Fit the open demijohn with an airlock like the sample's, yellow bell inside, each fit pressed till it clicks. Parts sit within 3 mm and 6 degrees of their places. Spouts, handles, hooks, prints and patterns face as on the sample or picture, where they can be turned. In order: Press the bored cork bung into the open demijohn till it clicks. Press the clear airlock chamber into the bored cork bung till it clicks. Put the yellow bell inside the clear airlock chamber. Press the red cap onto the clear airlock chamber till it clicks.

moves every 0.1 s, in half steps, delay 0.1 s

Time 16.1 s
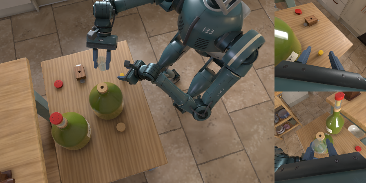C568 R466703358493571430401500510037e465721448 L484758384439571536551500586060e576754333

Re506504484
R499498497
hold
L500500500
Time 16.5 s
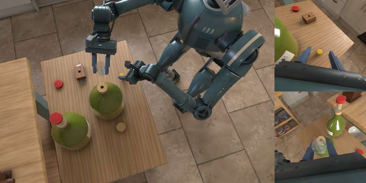C568 R466703354493570429401500510037e467720444 L485761385439571536552500586060e577756334

R499500487
R497500464
R497502450
R497506450
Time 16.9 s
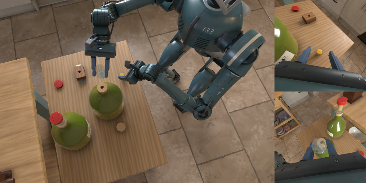C568 R465703350493570429401501510037e467719441 L485761385439571536552500586060e577756335

R497510462
R497512476
R499516487
R501520496
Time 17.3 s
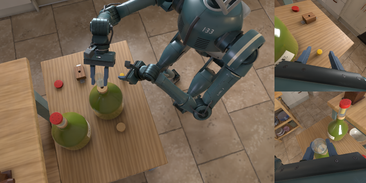C568 R465705343493570429401501510037e469718436 L485761385439571536552500586060e577756335

R500524500
R499528502
R500530500
R500530500
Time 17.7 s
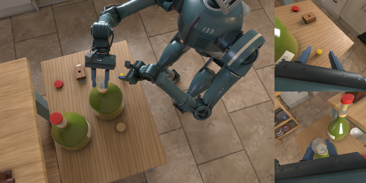C568 R465710342493570429401501510037e469721437 L485761385439571536552500586060e577756335

R501528498
R501528496
R499532494
R498540492
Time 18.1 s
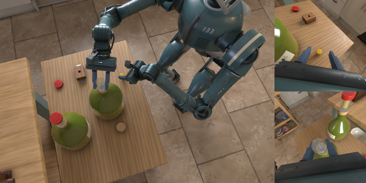C568 R465713342492569428401500510037e469725439 L485761386439571536552500586060e577756335

R498546492
R498550489
R498552489
hold
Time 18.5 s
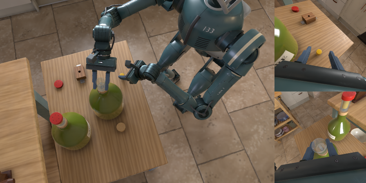C568 R465714342492568427401500510037e469725439 L485761386439571536552501586060e577756335

hold
R499534494
R499516497
R500506500
R502498501
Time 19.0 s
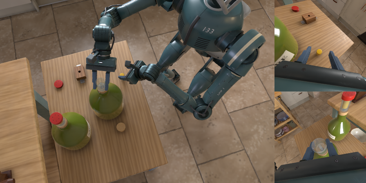C568 R465714342492568427401500510037e469725439 L485761385439571536551500586060e577756334

R502496501
hold
hold
R502496501503500499514
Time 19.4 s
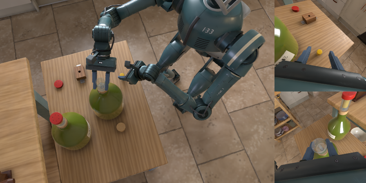C568 R465714342493569428401500510037e469724439 L485761385439571536552500586060e577756334

hold
hold
hold
R499500512501500498531
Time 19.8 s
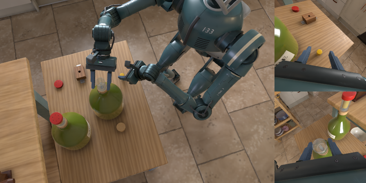C568 R465713342493570429401500511051e469723438 L485761385439571536552500586060e577756335

R503492531501502498500e496504514
R495492557503508499500e491512535
R486498582503512499500
R466518586506514499500
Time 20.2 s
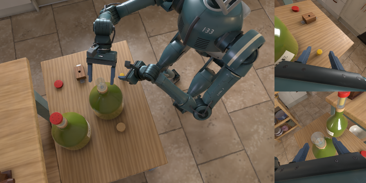C568 R465712350490571430401500514082e468725442 L485761385439571536552500586060e577756335

R444546576506514499500
R431566560504512498500
R424574552504512498500
R423574547506512499500
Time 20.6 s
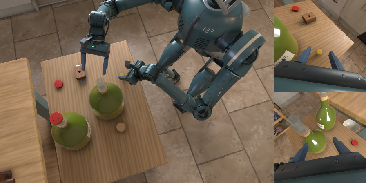C568 R453722365485573433403501523082e466730457 L485761385439571536552500586060e577756334

R422574541506514499500
R419576537506514499500
R417574534503514499500
R415574530503514499500e510522517
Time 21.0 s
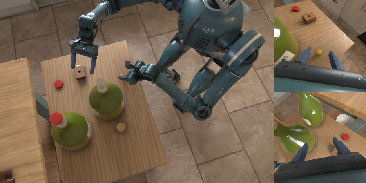C568 R436737374479575438405501533082e468735468 L485761385439571536552500586060e577756334

R414576524504514501500
R417574516504512501500
R413574514504512501500
R414572510503512499500
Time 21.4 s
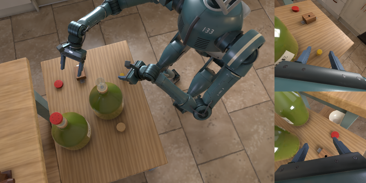C568 R418753378474577442409501541082e470738470 L485761385439571536552500586060e577756335

R415568505503512499500
R427560501503510499500
R445544499503508499500
R467526499
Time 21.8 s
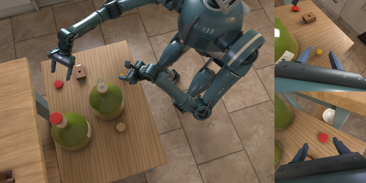C568 R402766380471579445412501548082e469738463 L485761385439571536551500586060e577756335

R485508497
hold
hold
hold
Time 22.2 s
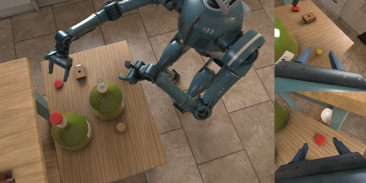C568 R399768379470579446413501549082e469737460 L485761385439571536552500586060e577756335

R494510487502502501477 L491514506500500500477
R489522473 L484530513
R488536468 L482542517e499518523
R489542473 L486546514
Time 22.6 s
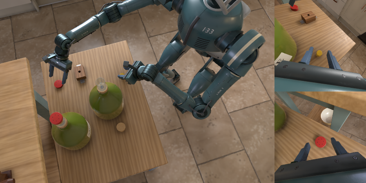C568 R398771376470579447413500549066e469737457 L482765387439571536552500586042e577757336

R494542484 L492544509
R496536492499500502500 L496538502
R498522499 L500522500
L500508500
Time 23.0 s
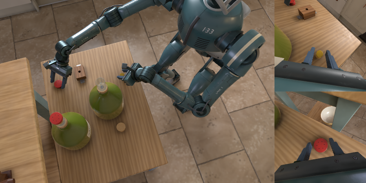C568 R397780373470579447413500549059e471738451 L481774389439571536551500586037e578760339

R500500500
R500500500500500500477 L500500500500500500482
hold
hold
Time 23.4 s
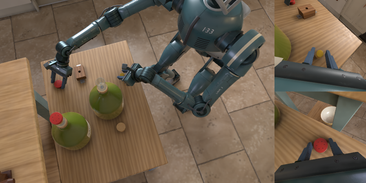C568 R397780373469579446413500549051e471738451 L481774389439571536552500586031e578760339

hold
hold
hold
L500500500500500500494
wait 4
R500480500 L500482500500498500500
R503458499499496502500 L500460500500496500500
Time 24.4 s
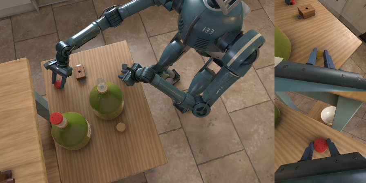C568 R397780373470579446413500549044e471738451 L481774389439571536551500586023e578760339

R517432500496492502500 L502430494500494500500
R538422501494490501500 L502414487500492500500
R563424504493490500500 L505404475500492500500
R583432505493488500500e504520558 L507402464500492500500
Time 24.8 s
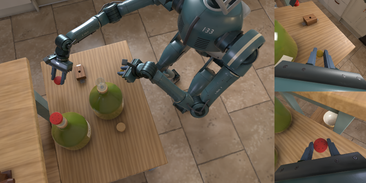C568 R402766373471577443411500545044e469737456 L481759387438571533547500588023e574756337

R590436505494486501500 L509402458500490500500
R589434504494486501500 L507404457500490500500e477456480
R586428505493486500500 L508402455500490500500e477454480
R583428505493488500500 L508404455500492500500e477450480
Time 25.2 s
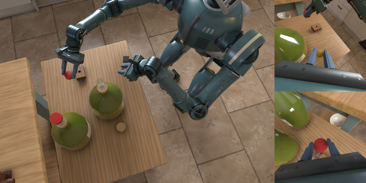C568 R420751374475574437407500537044e470739467 L483739378436571529541500591023e569747332

R580424506494490501500 L507404454500492500500
R579424505496490499500 L503406452501492498500
R578422506496492499500 L499410448500490500500
R579420505496492499500 L492410444500490500500
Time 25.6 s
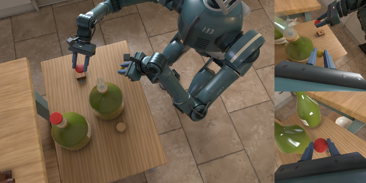C568 R436736376479571433405500530044e469738472 L484719368434571525536500593023e565735328

R576420505497492501500 L485414439500490500500
R576418505497492501500 L477418437502490501500
R576420505496492502500 L470430437499490502500e484440499
R576422505494492501500 L465440438499490502500
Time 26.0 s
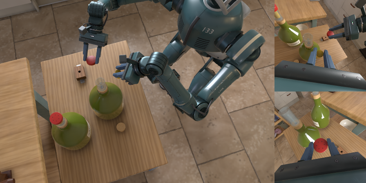C568 R453719377482569430403500525044e467733471 L480701355433571521529499596023e562721325

R574424504494490501500 L467456449500490500500
R568430502496490499500 L476474464
R553444504497492501500 L486488481499496502500
R538460504
